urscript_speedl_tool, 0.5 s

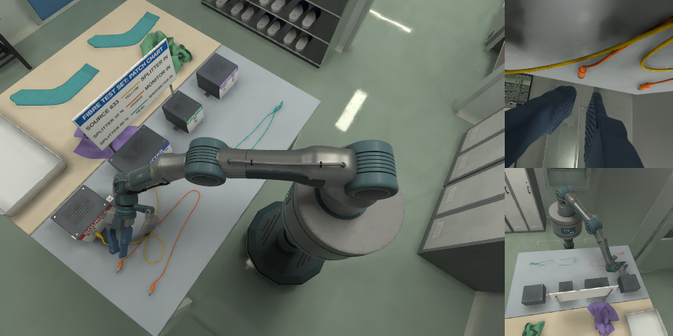R -377 1020 87, -11 49 -86, 96 -18 -22, 17. Base. Camera 1082, 7 92 38, 100 -8 0

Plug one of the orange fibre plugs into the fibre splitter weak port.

speedl(in_tool([-0.003, -0.005, 0.023, 0.00, 0.00, 0.00]), a=5)
rq_move(206)
set_base([0.000, 0.000, 0.000])
